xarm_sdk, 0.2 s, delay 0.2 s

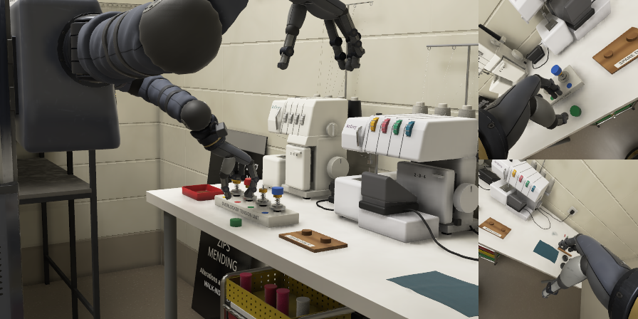R 380 -363 1138, 0 0 -100, 100 0 0, 96, tips 15 -12 123, 21 106 124, 4 106 125, -13 107 122, -28 104 102. L 473 132 820, 1 0 -100, -100 -4 -1, 41, tips 15 -20 124, 23 -76 125, 6 -75 125, -10 -40 66, -21 -39 59. Base. Camera -169 -1252 1134, 42 90 -15, 91 -42 1
right.set_servo_cartesian([380.1, -362.6, 1138.0, -179.9, 0.0, 89.9])
right.set_gripper_position(850)
right.move_thumb(14.9, -12.0, 123.1)
right.move_index(21.1, 105.7, 124.2)
right.move_middle(3.9, 106.3, 125.3)
right.move_ring(-12.5, 106.7, 121.6)
right.move_little(-28.1, 104.4, 102.2)
left.set_servo_cartesian([472.9, 132.4, 820.3, -179.7, -0.2, -87.8])
left.set_gripper_position(363)
left.move_thumb(15.2, -19.7, 124.1)
left.move_index(23.2, -76.0, 125.4)
left.move_middle(6.5, -75.3, 124.9)
left.move_ring(-9.8, -40.4, 65.6)
left.move_little(-21.3, -38.9, 59.3)
base.move(0.0, 0.0, 0.0)

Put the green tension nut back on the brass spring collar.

right.set_servo_cartesian([380.2, -362.4, 1138.0, -180.0, 0.0, 89.9])
left.set_servo_cartesian([463.2, 127.8, 792.5, -179.9, 0.0, -85.7])
left.set_gripper_position(352)
left.move_index(23.2, -74.5, 125.5)
left.move_middle(6.5, -74.0, 125.2)
left.move_ring(-9.8, -40.1, 66.1)
left.move_little(-21.3, -39.4, 58.8)
base.move(0.1, 0.0, 0.0)
